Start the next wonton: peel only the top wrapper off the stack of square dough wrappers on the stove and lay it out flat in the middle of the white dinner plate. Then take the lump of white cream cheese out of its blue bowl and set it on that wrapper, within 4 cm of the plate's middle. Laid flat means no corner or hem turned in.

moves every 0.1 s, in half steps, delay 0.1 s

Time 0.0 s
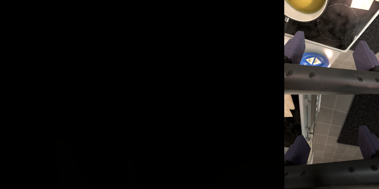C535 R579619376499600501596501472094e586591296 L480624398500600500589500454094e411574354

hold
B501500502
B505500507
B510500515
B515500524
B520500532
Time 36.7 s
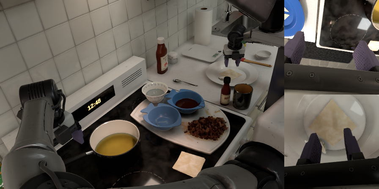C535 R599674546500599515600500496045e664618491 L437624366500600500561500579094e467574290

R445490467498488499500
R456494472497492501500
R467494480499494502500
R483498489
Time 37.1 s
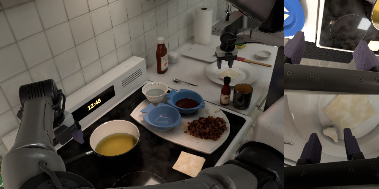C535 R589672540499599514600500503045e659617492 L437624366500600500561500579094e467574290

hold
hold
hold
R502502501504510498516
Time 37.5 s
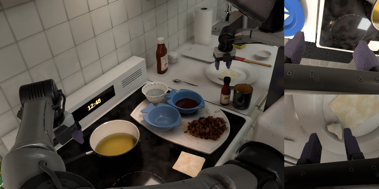C535 R588672539499599514600500504045e659617492 L437624366500600500561500579094e467574290

R503506499507522497500
R504508498509530497500
R504510498511534495500
R506510499512536493500
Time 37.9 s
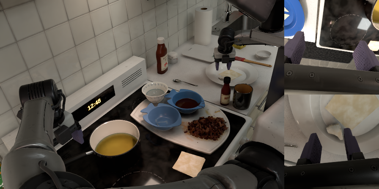C535 R588673539505598520599498485053e658617492 L437624366500600500561500579094e467574290

R506510499512538493500
R507510497512538493500
R507510497512536493500
R507510497511536495500
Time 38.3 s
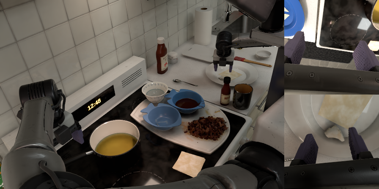C535 R590675538515596525591496459061e656618493 L437624366500600500561500579094e467574290

R507510497511538495500e484498506
R504510498512538493500
R504510498513536495500
R504510498512536493500
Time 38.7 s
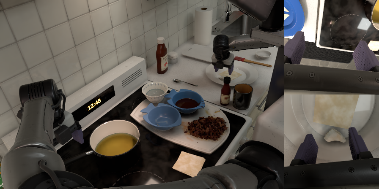C535 R591677538526592528577498436061e653618494 L437624366500600500561500579094e467573290

R507510497511534495500
R504518498508526496500
R504526498504514498500
R502526497
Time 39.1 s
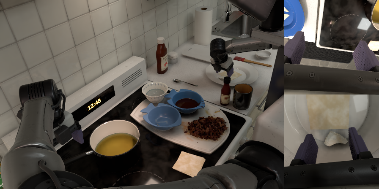C535 R592681537534590527564500423061e650620494 L437624366500600500561500579094e467574290

R501520498
R500518500
R500516500
R500510500
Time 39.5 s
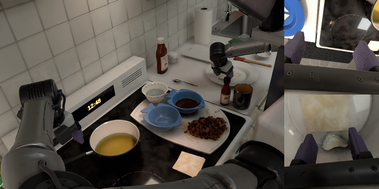C535 R592684537534590527564500423061e649621494 L437624366500600500561500579094e467574290

hold
hold
R500500500500508493497
R499502497500512486500
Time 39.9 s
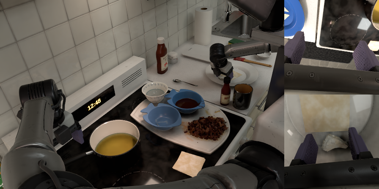C535 R592685537536589527562498422061e648622495 L437624366500600500561500579094e467574290

R498502499499510487500
hold
hold
hold
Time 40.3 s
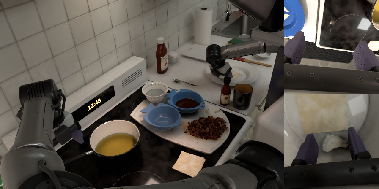C535 R592685537542587525559495419058e645622495 L437624366500600500561500579094e467574290

hold
hold
R500500500500500500497
R500500500500500500496
hold
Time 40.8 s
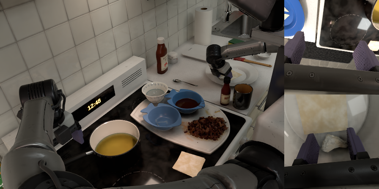C535 R592685537542587525559495419054e645622495 L437624366500600500561500579094e467574290

R500500500500500500497
hold
R500500500500500500497
R500498500
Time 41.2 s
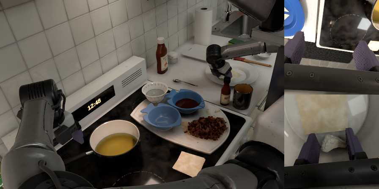C535 R592685537542587525559495419048e645622495 L437624366500600500561500579094e467574290

R502492501
R503486502
R504482505
R504480505
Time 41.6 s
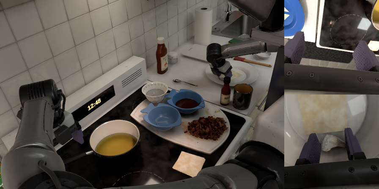C535 R592683537542587525559495419048e646621495 L437624366500600500561500579094e467574290

R507480505
R506484502
hold
hold
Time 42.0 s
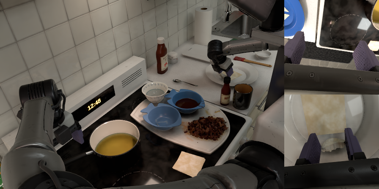C535 R593680538542587525559495419048e647620495 L437624366500600500561500579094e467574290

hold
hold
hold
R501494503
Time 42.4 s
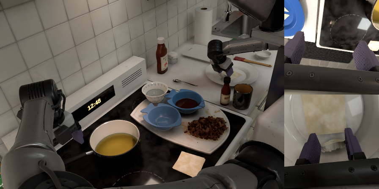C535 R593680538542587525559495419048e647620495 L437624366500600500561500579094e467574290

R504488505
R510488510
R517494511e510490500
R522498517
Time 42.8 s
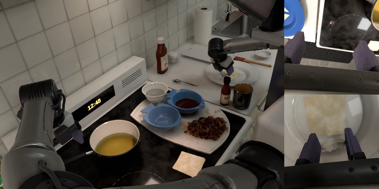C535 R595678539542587525559495419048e648619495 L437624366500600500561500579094e467574290

R526500522
R529500525
R530500523
R530500523
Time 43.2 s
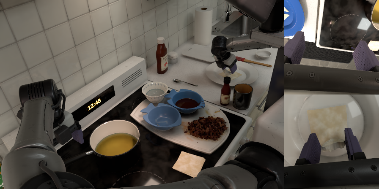C535 R601678544542587524559494419048e651619494 L437624366500600500561500579094e467574290

R530500523
R525502520
R520504516
R514506512
